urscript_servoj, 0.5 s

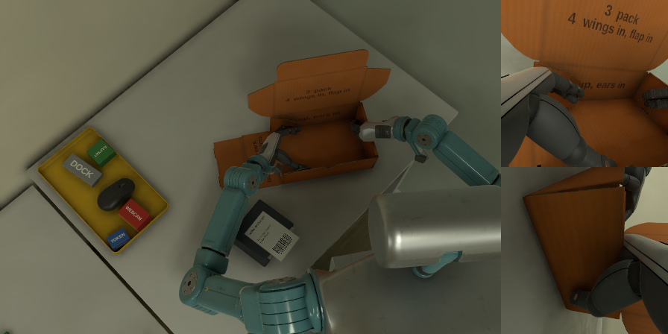R joints 40 29 -40 96 55 -46 -69, 590 -99 791, 67 5 -74, 0 100 8, 4, tips 15 37 124, 20 55 124, 4 57 125. L joints 30 34 -33 97 67 -36 36, 544 90 807, -2 -84 -54, -100 3 0, 96, tips 16 7 123, 21 -106 124, 4 -106 125. Torso joints 237. Base. Camera -79 329 2180, 40 -7 -92, -18 -98 -1
servoj([0.7035, 0.5052, -0.6908, 1.6749, 0.9586, -0.7973, -1.2124]) # right
rq_move(245) # right
set_thumb([0.015, 0.037, 0.124]) # right
set_index([0.020, 0.055, 0.124]) # right
set_middle([0.004, 0.057, 0.125]) # right
servoj([0.5276, 0.5850, -0.5739, 1.6948, 1.1776, -0.6255, 0.6326]) # left
rq_move(0) # left
set_thumb([0.016, 0.007, 0.123]) # left
set_index([0.021, -0.106, 0.124]) # left
set_middle([0.004, -0.106, 0.125]) # left
set_torso([0.237])
set_base([0.000, 0.000, 0.0000])

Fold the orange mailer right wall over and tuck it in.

servoj([0.7015, 0.5056, -0.6906, 1.6756, 0.9599, -0.7921, -1.2167]) # right
rq_move(255) # right
set_thumb([0.017, 0.060, 0.114]) # right
set_index([0.020, 0.042, 0.119]) # right
set_middle([0.005, 0.049, 0.121]) # right
servoj([0.5772, 0.5861, -0.5693, 1.6147, 1.2777, -0.6381, 0.5406]) # left
set_thumb([0.015, 0.011, 0.123]) # left
set_middle([0.004, -0.107, 0.125]) # left
set_base([0.000, 0.000, -0.0002])
